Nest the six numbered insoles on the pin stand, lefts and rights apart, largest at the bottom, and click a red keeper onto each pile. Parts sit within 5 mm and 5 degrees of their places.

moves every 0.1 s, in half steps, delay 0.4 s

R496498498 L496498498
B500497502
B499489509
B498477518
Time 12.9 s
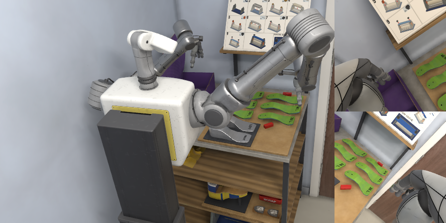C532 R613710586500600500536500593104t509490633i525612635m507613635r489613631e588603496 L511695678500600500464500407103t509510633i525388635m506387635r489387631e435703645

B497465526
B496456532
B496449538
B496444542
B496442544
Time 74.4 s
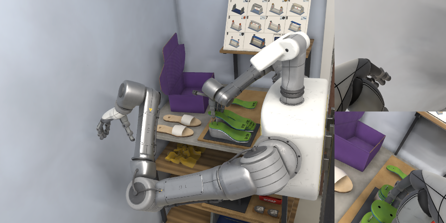C532 R525746628489599505541500591034t515526634i525576635m507575635r489574631e602683631 L427695529500600500593500462103t509510633i525388635m506387635r489387631e459703453

R502518496505494498500t496516496
R502524496t496516496i500491498
R502526496503498499500t496516496
R502522496t495516496
R501516498t495516496
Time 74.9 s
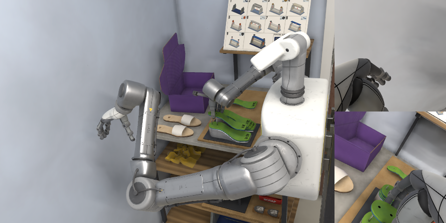C532 R525747627489599506540499592034t515526633i525576635m507575635r489574631e602684631 L427695529500600500593500462103t509510633i525388635m506387635r489387631e459703453

R501512498t495516496
R501508498t495516496
R502504496t495516496
Rt495516497
Rt495515497
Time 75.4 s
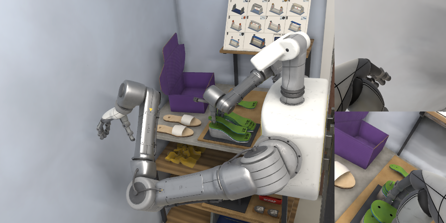C532 R525753627490599508538497592034t515526633i526575635m507575635r489574631e602689630 L427695529500600500593500462103t509510633i525388635m506387635r489387631e459703453

Rt495516496
Rt495517496
R501504498498500495500t495518495r501499500e488500502
R499510497495500491500t495519495m499494498
R499516497496500494500t495520495i498490498
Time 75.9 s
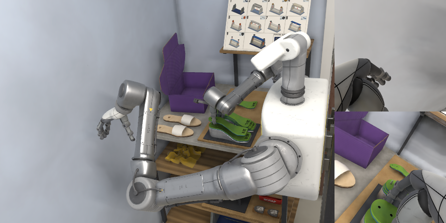C532 R525755628490599508538497592035t514525634i526576635m507575635r489574631e602690630 L427695529500600500593500462103t509510633i525388635m506387635r489387631e459703453

R500520496499500497500t495520495
R502518494t495521495r500498499
R502514496t496516497i499491499m500494499
R502508496t499506500i500497500m500498500r500499500
R502506496t500501500i500499500m500499500r500499500
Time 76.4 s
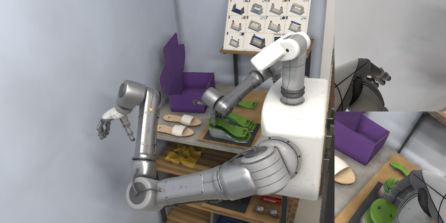C532 R525757628494600506538497592041t514521634i526578635m506578635r489577631e600690630 L427695529500600500593500462103t509510633i525388635m506387635r489387631e459703453

Rt500501500i500500499m501500500r501500500
Rt500501499m500501500
Ri500499500r500501500
Rt500500499i500501500m500502500r500502500
Rt500497500i500505500m500506500r500508500
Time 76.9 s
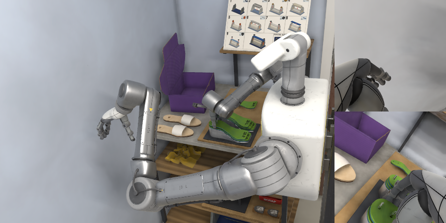C532 R525760628494600506539496592046t513518635i525580636m506579635r489578632e599692630 L427695529500600500593500462103t509510633i525388635m506387635r489387631e459703453

Rt499494500i499508499m500509499r499512499
Ri499508499r499510499
Rt500498500i499503500m500503500r499503500
Rt500501500m500499500
hold
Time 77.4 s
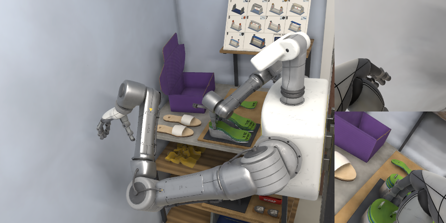C532 R525761628494600506538497592053t513515634i526584636m506584636r490583632e600693630 L427695529500600500593500462103t509510633i525388635m506387635r489387631e459703453

Ri500499500r500499500
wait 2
R501484498m500501500r500501500
R502468501i500501500
R505452509
R509444519
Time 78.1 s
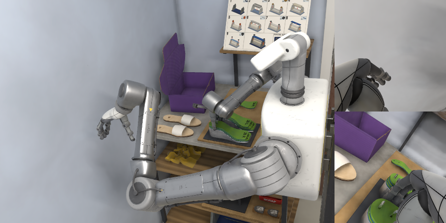C532 R525761628494600506538497592061t512512634i525590635m506589635r489590631e600693630 L427695529500600500593500462103t509510633i525388635m506387635r489387631e459703453

R514446534498500499500
R518458549499500497500e524442506
R524474565500502496500e523444503
R528486577498502495500
R530498587498502495500
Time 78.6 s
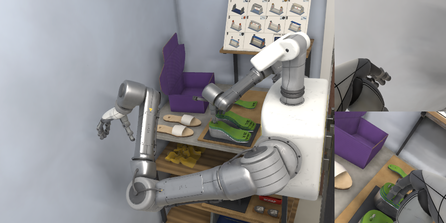C532 R527751631494600506538497592062t512512634i525590635m506590635r488591631e602686631 L427695529500600500593500462103t509510633i525388635m506387635r489387631e459703453

R534508593498502495500
R535512596496502494500
R534516598496502494500
R534518598498502495500
R535518596499502493500
